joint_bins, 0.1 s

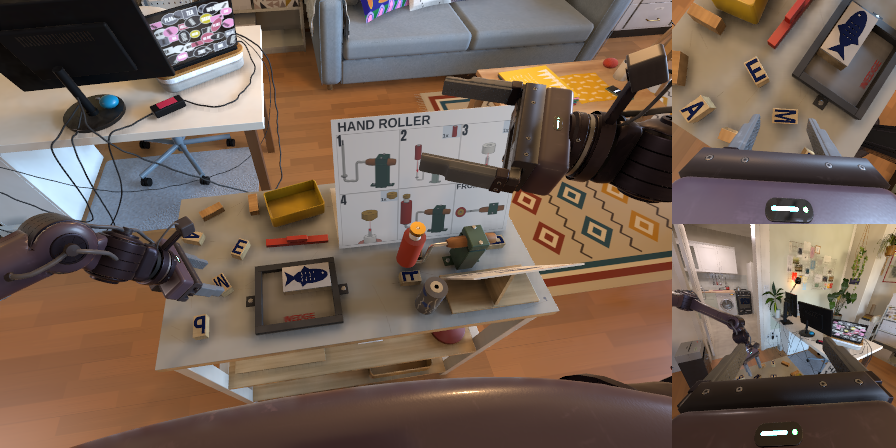R joints -11 42 40 138 -62 25 -118, 405 -172 450, 48 87 -7, 87 -47 13, 110. L joints 53 67 -79 107 -49 -9 -120, 446 213 65, 20 -36 -91, -87 -49 0, 67. Torso joints 843. Base. Head -8 56. Camera 124 -9 692, 55 -8 -83, -14 -99 0

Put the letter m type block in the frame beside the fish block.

128 128 128 128 128 128 128 255 128 127 128 128 127 127 129 155 128 128 128 128 128 128
